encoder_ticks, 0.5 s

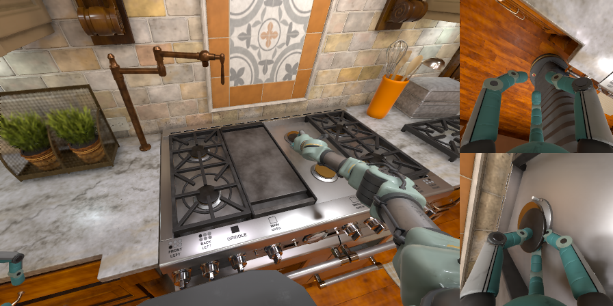R joints 57 43 -70 48 23 -27 -105, 743 -528 6, 82 -29 -49, -46 17 -87, 2, tips 0 -15 145, 4 3 146, -6 3 146. L joints 109 85 -108 135 -123 108 -14, 305 383 138, 0 0 -100, 86 -50 0, 35, tips 0 26 147, 22 -12 147, -22 -13 147. Torso joints 459. Base. Head -14 41. Camera 105 -20 587, 73 -19 -66, -25 -97 0
2695,2536,1247,2590,2313,1740,853,2,0,-15,145,4,3,146,-6,3,146,3285,3011,814,3590,647,3275,1888,35,0,26,147,22,-12,147,-22,-13,147,459,0,0,2048,1885,2518

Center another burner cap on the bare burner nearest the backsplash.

2698,2538,1241,2594,2327,1735,849,3,0,-17,145,5,4,146,-7,4,146,3285,3008,814,3588,647,3275,1889,36,0,27,147,22,-13,147,-22,-13,147,459,0,0,2048,1885,2518
